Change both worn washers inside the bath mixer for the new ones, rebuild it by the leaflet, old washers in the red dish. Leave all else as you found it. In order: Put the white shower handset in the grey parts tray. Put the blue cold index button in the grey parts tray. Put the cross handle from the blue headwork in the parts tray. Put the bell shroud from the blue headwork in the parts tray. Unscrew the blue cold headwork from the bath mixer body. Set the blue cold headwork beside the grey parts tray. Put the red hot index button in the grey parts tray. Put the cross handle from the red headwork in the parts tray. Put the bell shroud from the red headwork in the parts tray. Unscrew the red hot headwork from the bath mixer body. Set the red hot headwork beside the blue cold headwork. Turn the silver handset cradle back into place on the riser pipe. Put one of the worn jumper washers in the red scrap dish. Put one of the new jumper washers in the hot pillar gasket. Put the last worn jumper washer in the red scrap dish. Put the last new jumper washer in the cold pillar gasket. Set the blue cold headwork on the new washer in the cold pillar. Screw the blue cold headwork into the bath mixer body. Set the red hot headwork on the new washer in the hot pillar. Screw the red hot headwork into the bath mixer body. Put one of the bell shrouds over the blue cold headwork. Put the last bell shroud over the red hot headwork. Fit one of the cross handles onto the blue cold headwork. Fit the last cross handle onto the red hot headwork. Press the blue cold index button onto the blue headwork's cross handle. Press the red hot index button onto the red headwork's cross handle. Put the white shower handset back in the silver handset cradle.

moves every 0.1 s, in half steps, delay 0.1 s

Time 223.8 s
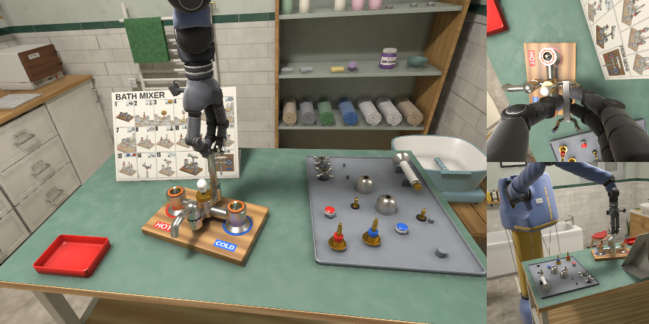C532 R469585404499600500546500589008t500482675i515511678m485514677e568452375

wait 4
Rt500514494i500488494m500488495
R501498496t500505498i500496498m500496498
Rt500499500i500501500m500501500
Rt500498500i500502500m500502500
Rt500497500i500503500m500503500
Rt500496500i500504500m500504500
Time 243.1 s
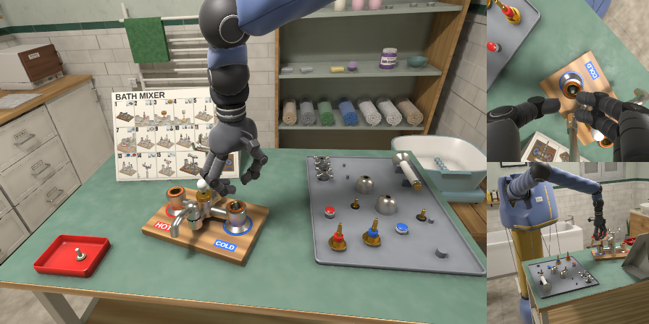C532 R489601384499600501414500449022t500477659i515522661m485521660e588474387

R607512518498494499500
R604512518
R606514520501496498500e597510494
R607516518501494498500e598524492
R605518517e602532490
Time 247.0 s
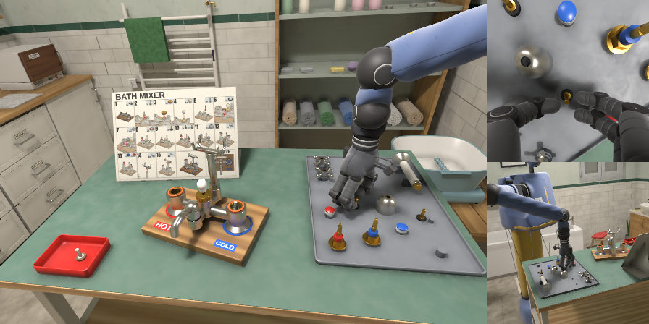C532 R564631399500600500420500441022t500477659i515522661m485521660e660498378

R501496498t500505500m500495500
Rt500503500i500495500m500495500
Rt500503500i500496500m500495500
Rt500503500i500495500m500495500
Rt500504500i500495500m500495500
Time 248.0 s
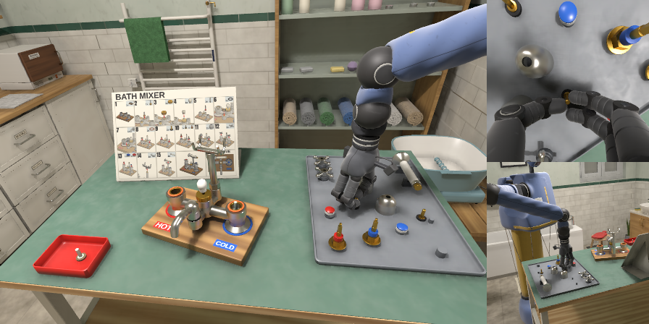C532 R564631399500600500420500441000t500487660i515510661m485508660e660498378

R498490496t500503498i500497498m500498499
R498474496501500498500i500497499
R485454497
R465434498m500499500
R445422499500498500500e463462511
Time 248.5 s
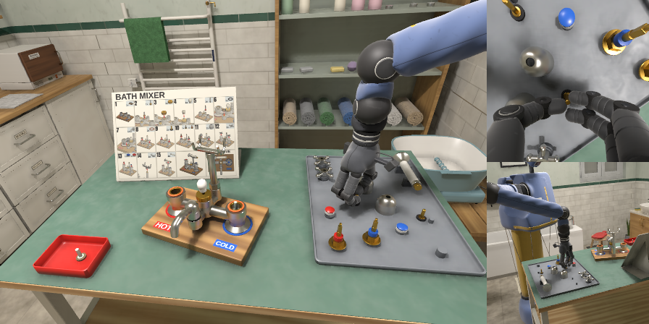C532 R564628399500600500420500441000t500487658i515510660m485507659e660496378

R431422498500496500500e448456515
R421426499500494500500
R416430498498494499500
R413430499498494499500e425458517
R412436497500494500500e416432510
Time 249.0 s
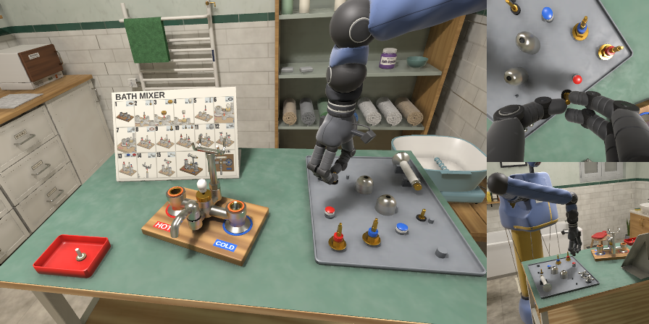C532 R544606399500600500422500437000t500487658i515510660m485506659e645485382

R410436496500494500500e413432506
R409438498500494500500e418454506
R409444498500494500500e421470506
R406444498500492500500e419474505
R405448497500492500500e417476504
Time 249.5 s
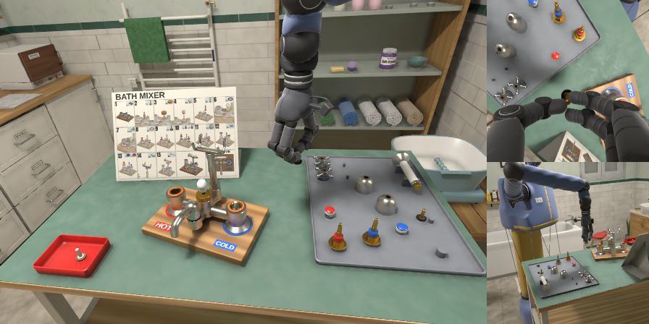C532 R522592399500600500425500434000t500487658i515510660m485506659e622469384

R403450496502492501500e410458494
R402452498502494501500e404444485
R400454497502494501500e404458485
R400458497500492500500e406480488
R399466498500492500500e408492490
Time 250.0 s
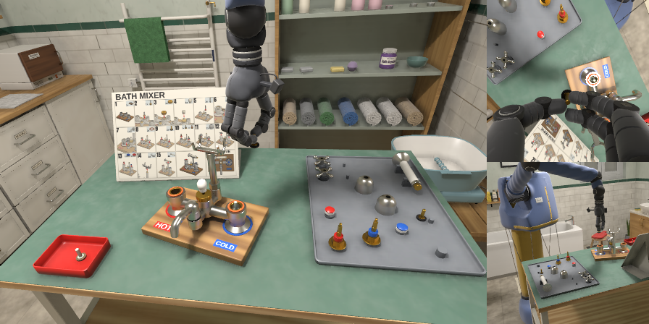C532 R493578399501600500430501428000t500487658i515510660m485506659e596457381

R396472499502494501500e404496487
R395476498502494501500e401500485
R393486497502494501500e398508483
R393498497502494501500e396516482
R399520498502496501500e399530484
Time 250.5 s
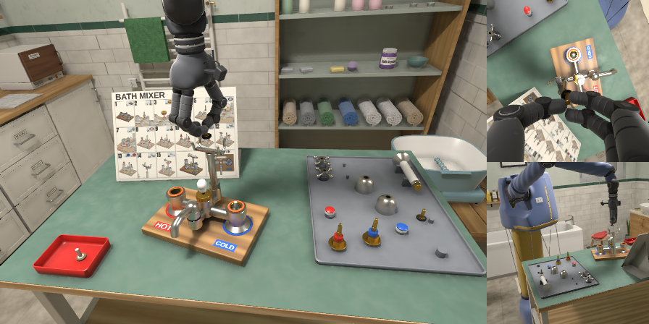C532 R465571400501600500435500424000t500487658i515510660m485506659e569455377

R409542498502496501500e407542487
R428568499e421556494
R451584500t500502499i500496498e444564503
R474590499e466566511
R491582499e484564516
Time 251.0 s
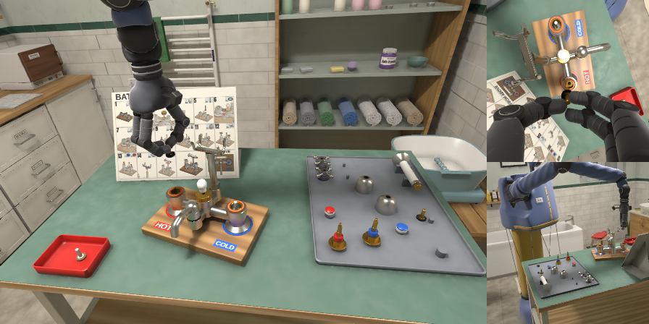C532 R443585400501600500437500422000t500487658i515510660m485506659e545466374

R499570497e495564518
R502560497
R501548498
R499534497
R499522497
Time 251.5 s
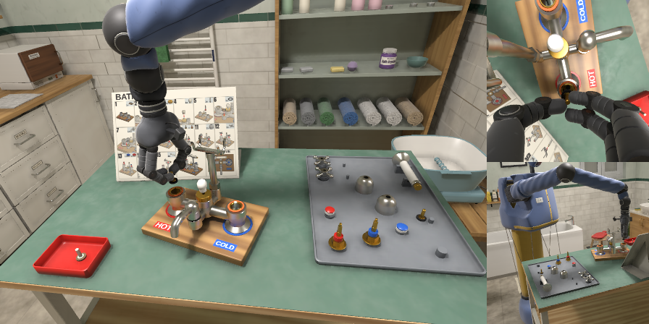C532 R442604400500600500437500422000t500487658i515510660m485506659e543480377

R499512497
R499506497
R499504497
hold
hold
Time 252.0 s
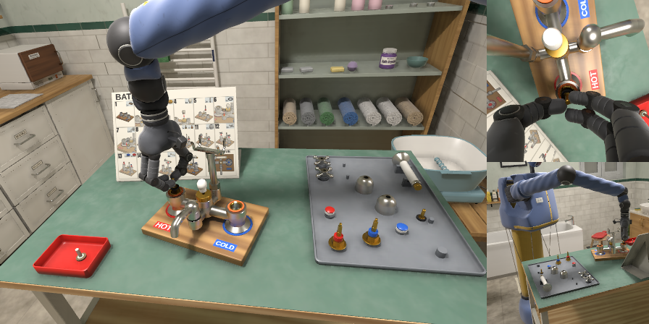C532 R442608400500600500437500422000t500487658i515510660m485506659e543483378

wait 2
R499500497
R498504496
R498506496
R498506496
R499504497
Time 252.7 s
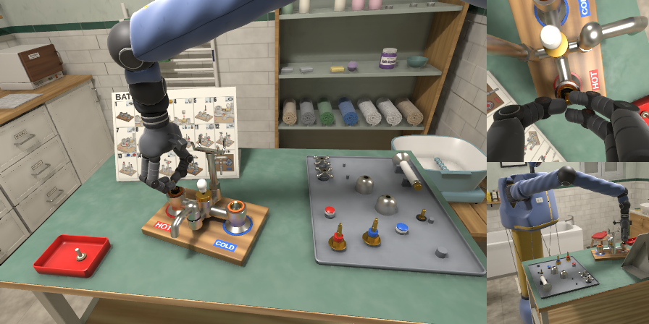C532 R442610400500600500437500422000t500487658i515510660m485506659e543483378

R499502497500498500500
R499502497
R499502497
R499502497
R498504499
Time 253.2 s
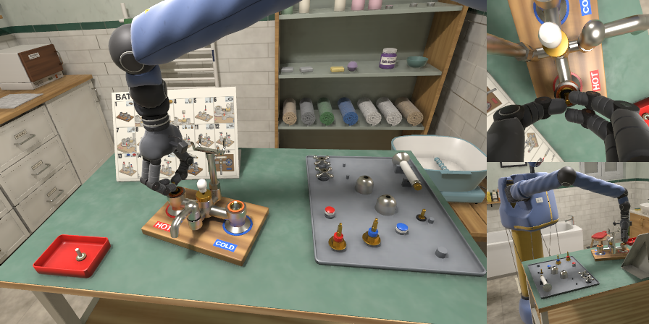C532 R442611400500600500438500421000t500487658i515510660m485506659e542484378

R499506497
R499506497
R499506497
R499506497
R499504497
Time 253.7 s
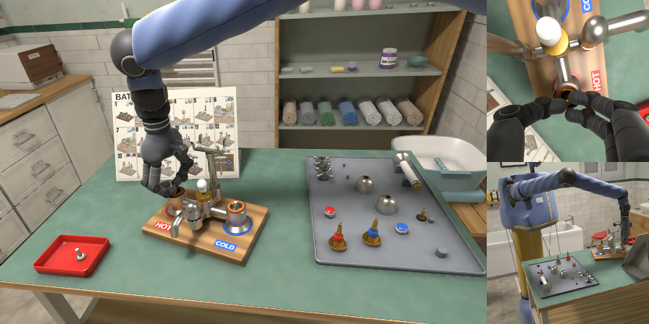C532 R441614400500600500438500421000t500487658i515510660m485506659e542486378

R499504497
Rt500502500i500495497
R499502497
R499498497
hold
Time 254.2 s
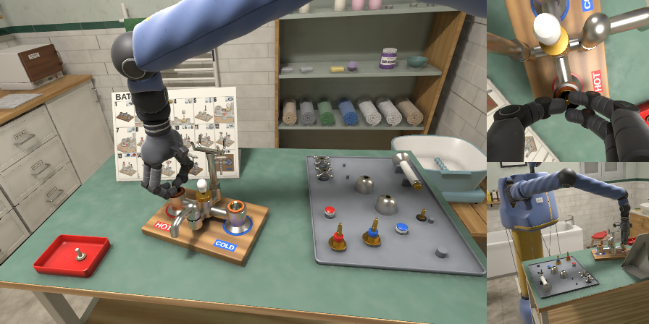C532 R441615400500600500438500421000t500487659i515510660m485506659e542487378

hold
hold
hold
hold
Ri500497498
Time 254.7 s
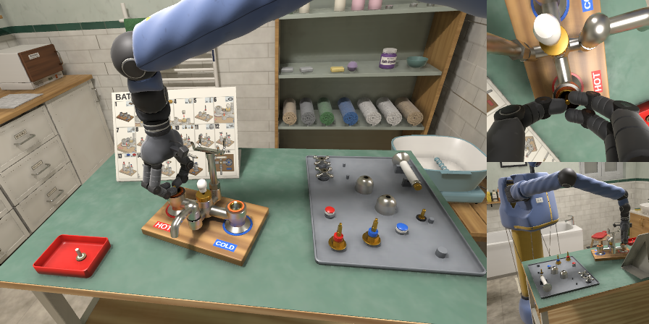C532 R441615400500600500438500421000t500487659i515510660m485506659e542487378

Rt500501500i500499500
Rt500499500i500501500m500501500
Rt500497500i500503500m500503500
Rt500496500i500504500m500504500
Rt500495500i500505500m500506500
Rt500493501i500506500m500509501
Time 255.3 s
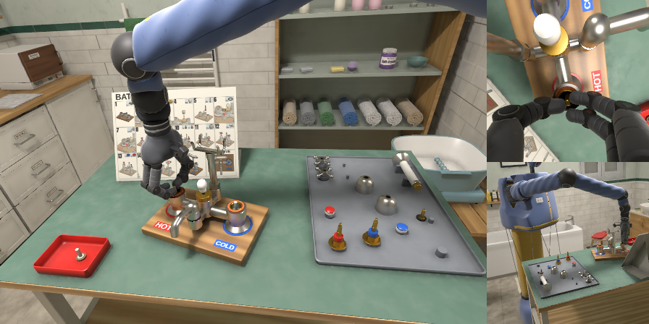C532 R441615400500600500438500421002t500486659i515512660m485508659e542487378

Rt500493500
hold
hold
R499492497
R499470497
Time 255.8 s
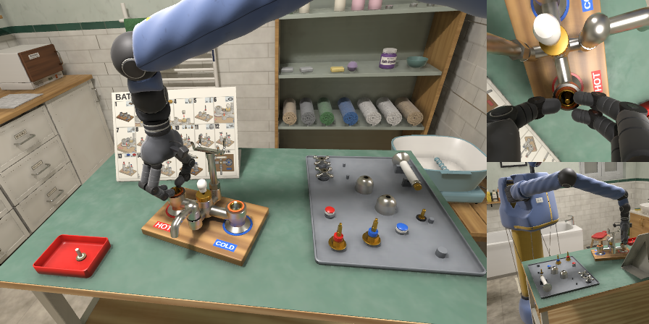C532 R441615400500600500438500421018t500477658i515518660m485517660e542487378

R499452494t500503500
R499448484
R498454467t500503500
R502462438
R506466414e511476498
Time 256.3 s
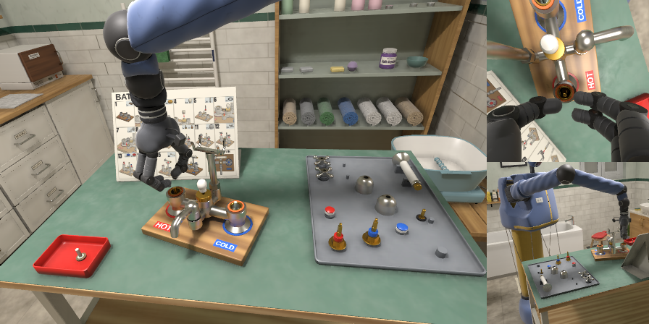C532 R441605397500600500438500421016t500480659i515518660m485517660e544481378

R515468401e517476500
R528472400e525482505
R550480410e541486511
R568484430e555488516
R587494463e572496523
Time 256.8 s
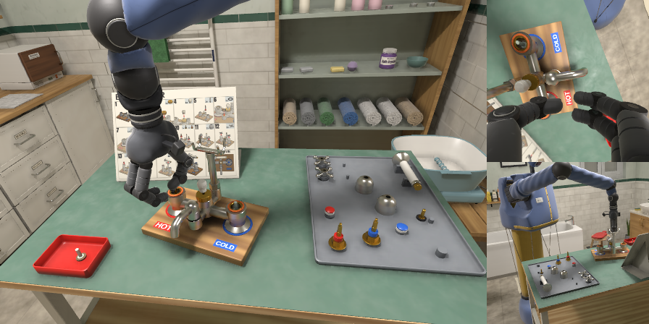C532 R448597372500600501438501421015t500480659i515518660m485517660e552473379

R597502497e587500526
R597514525497502498500e589508525
R591522544e586512523
R577528551
R561532549
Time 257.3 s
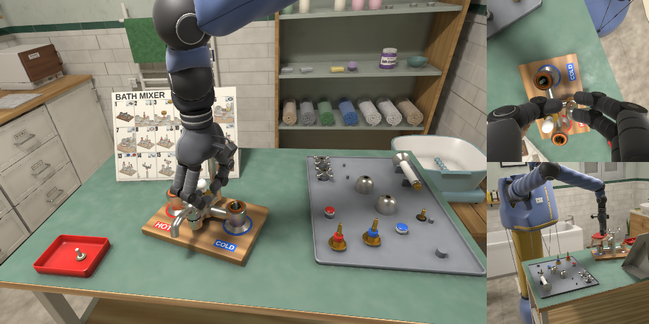C532 R473599373500600500438500422015t500480659i515518660m485518660e574473385

R539532535
R521526519
R510518507
R504512501
hold
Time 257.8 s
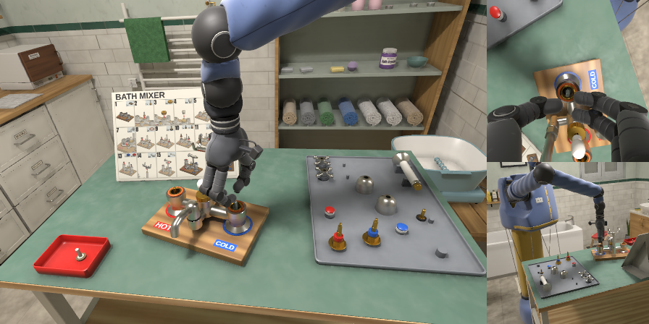C532 R483607382500600500438500422015t500480659i515518660m485518660e583478387

hold
Ri500499500
R499500497t500501500m500499500
R498504496t500503498i500498499m500498499
R498508496t500501499i500499500m500499500
R499510497t500502499i500498499m500498499
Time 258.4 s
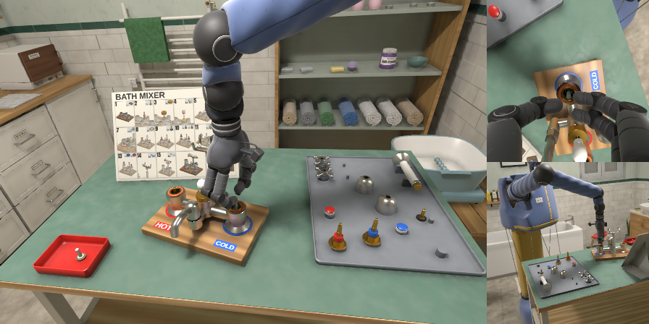C532 R484608382500600500437500422013t500481658i515517660m485517660e583479388

R499510497t500500501i500500501m500500501
R499508497t500502500i500499500m500499500
R499506497i500498500m500499500e497504501
R499506497t500500501i500499500m500500501
R498506496t500499501
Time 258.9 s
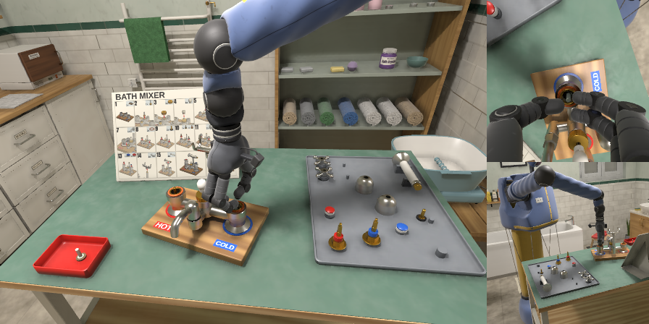C532 R484612382501600500437500422010t500483658i515516660m485516660e583481388

R499508497i500501501
R499506497
R499504497i500501500
R499502497
R499502497
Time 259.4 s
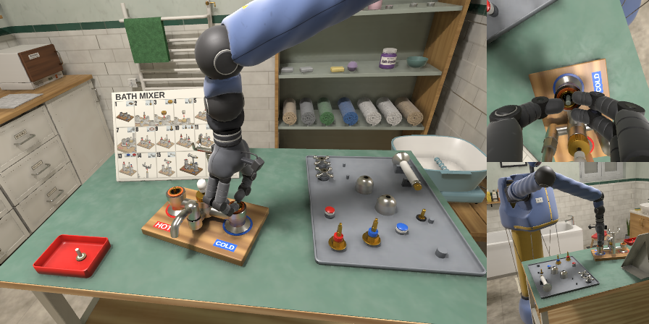C532 R484614382500600500437500422011t500483659i515516660m485516661e582482388

R499502497
R499498497
hold
Rm500500499
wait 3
Rt500501500
R497498498t500505500i500495500m500496500
R497496498
R497492498t500504500m500496500
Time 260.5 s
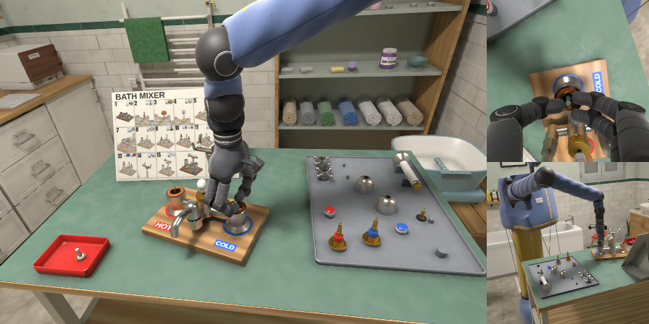C532 R484614382500600500437500422009t500484658i515515660m485515660e582482388

R499486497502500501500t500504500i500495500m500496500
R499480497i500495500m500496500
R499478497t500504500m500496500
R498472496t500500499i500499500m500499500
R496466495t500502498i500498499m500498499
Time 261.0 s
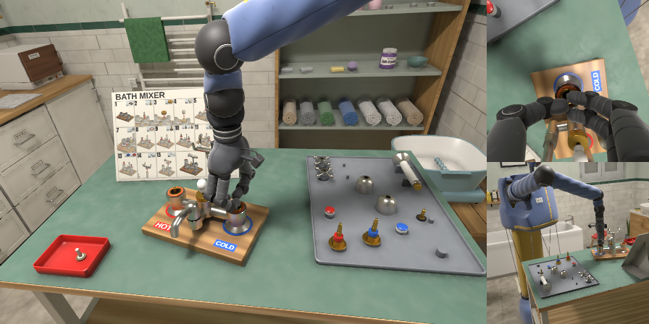C532 R484611382500600501438500422000t500490659i515508660m485509660e583480388

R481458482500504500500t500502498
R457452463500512500500
R430454449500522500500e439484487
R413466442498534499500t500501500m500499500e421492484
R403480443500542500500e409508483
